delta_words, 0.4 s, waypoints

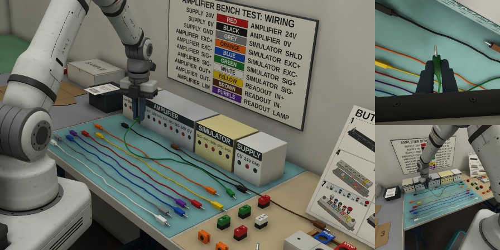R -133 610 1473, 0 100 0, 95 0 -31, 11. Base. Camera 700, 2 40 92, 100 -4 0

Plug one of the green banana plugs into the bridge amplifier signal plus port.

R right 51 down 12 near 30 cw 22 close 11 B500500500
